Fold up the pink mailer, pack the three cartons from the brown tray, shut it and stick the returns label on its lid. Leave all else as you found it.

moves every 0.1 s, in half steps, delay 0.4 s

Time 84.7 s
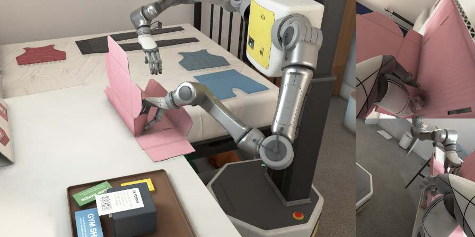C530 R477685671503600493534493406104t507472625i525630623m506630623r489631619e518621764 L474693566456588484573525436000t517456633i524443635m505443635r489442630e582686515

R451464438e445500444 Lt493474488
R463472430 Lt493474488r500501500
R467486429r499501500 Lt493474488
R475494428t500497498i500501499m500502499r499503498 Lt493474488
R490498430r498503498 Lt493474488r500502499
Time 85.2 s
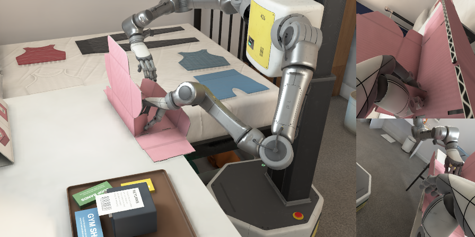C530 R469687661504600492539491408104t507472625i525630623m506630623r489630620e510629755 L474693566456588484573525437000t517457633i525443635m505443635r489442630e582686515

R513500435t500497497i500502498m500503498r500503498 Lt493474488
R532506442t500499498m500503498r500501499 Lt493474488
R547510456t500500498i500506497m500503498r501502498 Lt493474488
R557512474t500500498i500505497m500502499 Lt493474488
R548490493i500505497r500501499e506492513 Lt493474488m501510494
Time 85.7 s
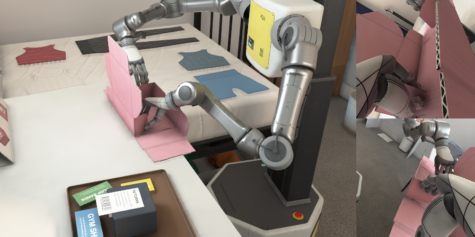C530 R463684642504600492539491408104t506469623i525629623m506632623r488633618e498632740 L474693566456588484573525437000t517456633i525443635m505443635r489441630e582686515

R525450507i501503498e500466515 Lt493474488
R486430515t500502502i501499501m500499501r500498502 Lt493474489
R441442521t500505503i500495503m500497501 Lt493474488m499509495
R409464524t499509505i500493504m500496501r500497503 L501512502t493474489i495520490
R398480528t500500502i500497502m500497502 Lt493474488
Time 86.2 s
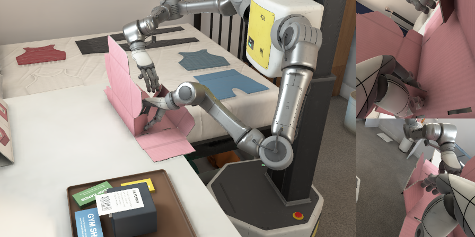C530 R475684635503600492538492408104t506468620i524636619m506635621r489635616e498634738 L474693566456588484573525437000t518456633i525443635m506443634r489441630e582686515

R399494538t499500503i500501500m500501500r500497502 Lt493474488
R404506553t499504502i500497501m500499500 Lt493474488
R408518560t500498500i500498502m500498502r500497502 Lt493474489
R410526560t499500500i500499501m500499501e483500466 Lt493474489
R410536539t499505502i500495503m500497502r500499501 Lt493474488
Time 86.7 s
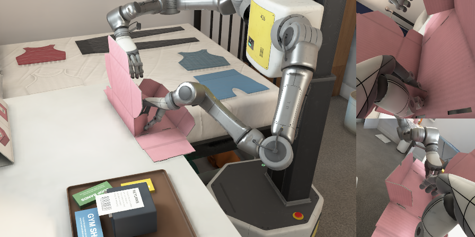C530 R455672641504600492539491408104t507473624i525631622m506631622r489632620e495627736 L474693566456588484573526437000t518456633i526443635m507443634r489441630e582686515

R410540507t500496497i500499501m500498501 Lt493474488
R414542481t500502499i500495504m500494505r500496503 Lt493474488
R423540470t500497498i500501501m500499502r500499501 Lt493474488
R447532458t500497499i500501500m500501500r500501499 Lt493474488
R485518440i500502498 Lt493474488
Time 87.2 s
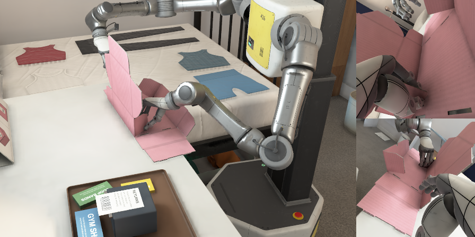C530 R431679654505599491539490408104t507479628i525627625m506629624r489629622e490628727 L474693566456588484573525437000t517456633i526443635m507443634r489441630e582686515

R522508445m500501499 Lt493474488
R558502484e518518578 Lt493474488
R581500517 Lt493474489i495520489
R590500512 Lt493474489
R585502490498500501500i501501500 Lt493474489i495521489
